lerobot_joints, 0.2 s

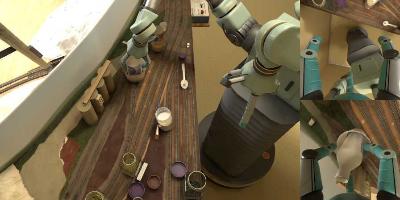R joints -12 126 -4 116 -101 75 138, 378 -508 1067, 8 -25 -97, 64 75 -14, 78, tips 0 -46 146, 40 23 146, -43 24 147. L joints 140 9 -91 78 -92 134 -64, 365 -5 1357, 0 0 -100, 0 -100 0, 142, tips 0 82 147, 71 -41 147, -71 -41 147. Torso joints 393. Camera 801 89 2031, -31 -37 -88, -73 69 -3
{"right_j1.pos": -11.6, "right_j2.pos": 125.7, "right_j3.pos": -3.8, "right_j4.pos": 116.0, "right_j5.pos": -100.5, "right_j6.pos": 74.6, "right_j7.pos": 138.2, "right_grip.pos": 55, "right_thumb_x.pos": 0.0, "right_thumb_y.pos": -46.1, "right_thumb_z.pos": 146.4, "right_index_x.pos": 39.6, "right_index_y.pos": 23.0, "right_index_z.pos": 146.3, "right_middle_x.pos": -42.8, "right_middle_y.pos": 24.0, "right_middle_z.pos": 146.8, "left_j1.pos": 140.2, "left_j2.pos": 9.3, "left_j3.pos": -90.8, "left_j4.pos": 77.8, "left_j5.pos": -91.5, "left_j6.pos": 134.0, "left_j7.pos": -64.3, "left_grip.pos": 100, "left_thumb_x.pos": 0.0, "left_thumb_y.pos": 82.0, "left_thumb_z.pos": 146.6, "left_index_x.pos": 71.1, "left_index_y.pos": -41.0, "left_index_z.pos": 146.5, "left_middle_x.pos": -71.1, "left_middle_y.pos": -41.0, "left_middle_z.pos": 146.5, "t1.pos": 393.5}

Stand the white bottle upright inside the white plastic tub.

{"right_j1.pos": -9.6, "right_j2.pos": 127.1, "right_j3.pos": -3.6, "right_j4.pos": 115.2, "right_j5.pos": -98.3, "right_j6.pos": 76.4, "right_j7.pos": 135.5, "right_grip.pos": 68, "right_thumb_x.pos": 0.0, "right_thumb_y.pos": -56.1, "right_thumb_z.pos": 146.3, "right_index_x.pos": 49.0, "right_index_y.pos": 28.3, "right_index_z.pos": 146.0, "right_middle_x.pos": -49.2, "right_middle_y.pos": 28.6, "right_middle_z.pos": 146.6, "left_j1.pos": 140.2, "left_j2.pos": 9.3, "left_j3.pos": -90.7, "left_j4.pos": 77.9, "left_j5.pos": -91.5, "left_j6.pos": 134.0, "left_j7.pos": -64.2, "left_grip.pos": 100, "left_thumb_x.pos": 0.0, "left_thumb_y.pos": 82.0, "left_thumb_z.pos": 146.6, "left_index_x.pos": 71.1, "left_index_y.pos": -41.0, "left_index_z.pos": 146.5, "left_middle_x.pos": -71.1, "left_middle_y.pos": -41.0, "left_middle_z.pos": 146.5, "t1.pos": 393.5}
